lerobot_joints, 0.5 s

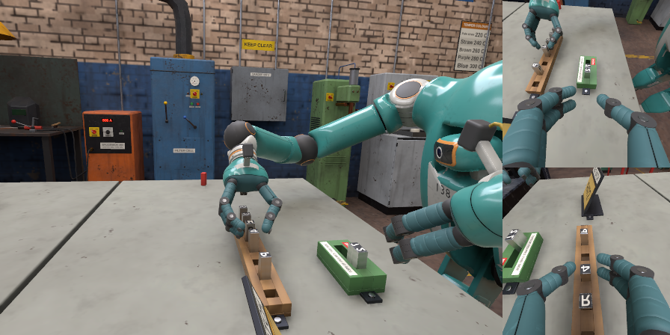R joints 62 45 -29 85 97 -66 41, 580 -69 64, 15 80 -58, 98 -18 0, 30, tips 0 -24 145, 12 23 147, -12 23 147. L joints 69 75 -46 99 -49 69 -159, 467 165 124, -12 -76 -63, -99 15 0, 30, tips 0 24 145, 12 -23 146, -12 -23 147. Torso joints 442. Base. Camera 762 390 273, -35 -91 -21, -94 35 3
{"right_j1.pos": 61.8, "right_j2.pos": 44.6, "right_j3.pos": -29.1, "right_j4.pos": 84.6, "right_j5.pos": 96.9, "right_j6.pos": -65.5, "right_j7.pos": 41.2, "right_grip.pos": 24, "right_thumb_x.pos": 0.0, "right_thumb_y.pos": -24.1, "right_thumb_z.pos": 145.5, "right_index_x.pos": 11.5, "right_index_y.pos": 23.2, "right_index_z.pos": 146.8, "right_middle_x.pos": -11.5, "right_middle_y.pos": 23.4, "right_middle_z.pos": 146.8, "left_j1.pos": 68.7, "left_j2.pos": 75.2, "left_j3.pos": -46.5, "left_j4.pos": 98.7, "left_j5.pos": -48.5, "left_j6.pos": 69.0, "left_j7.pos": -159.0, "left_grip.pos": 24, "left_thumb_x.pos": 0.0, "left_thumb_y.pos": 24.1, "left_thumb_z.pos": 145.2, "left_index_x.pos": 11.5, "left_index_y.pos": -22.8, "left_index_z.pos": 146.2, "left_middle_x.pos": -11.5, "left_middle_y.pos": -22.7, "left_middle_z.pos": 146.7, "t1.pos": 442.5, "forward.pos": 0.0, "left.pos": 0.0, "turn_left.pos": 0.0}

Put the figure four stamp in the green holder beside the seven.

{"right_j1.pos": 61.0, "right_j2.pos": 44.2, "right_j3.pos": -29.2, "right_j4.pos": 84.2, "right_j5.pos": 96.7, "right_j6.pos": -65.0, "right_j7.pos": 40.2, "right_grip.pos": 14, "right_thumb_x.pos": 0.0, "right_thumb_y.pos": -18.6, "right_thumb_z.pos": 145.0, "right_index_x.pos": 11.5, "right_index_y.pos": 17.7, "right_index_z.pos": 146.3, "right_middle_x.pos": -11.5, "right_middle_y.pos": 17.9, "right_middle_z.pos": 146.3, "left_j1.pos": 68.7, "left_j2.pos": 75.2, "left_j3.pos": -46.4, "left_j4.pos": 98.7, "left_j5.pos": -48.5, "left_j6.pos": 69.0, "left_j7.pos": -159.0, "left_grip.pos": 24, "left_thumb_x.pos": 0.0, "left_thumb_y.pos": 24.2, "left_thumb_z.pos": 145.2, "left_index_x.pos": 11.5, "left_index_y.pos": -22.3, "left_index_z.pos": 146.1, "left_middle_x.pos": -11.5, "left_middle_y.pos": -22.9, "left_middle_z.pos": 146.5, "t1.pos": 442.5, "forward.pos": 0.0, "left.pos": 0.0, "turn_left.pos": 0.0}
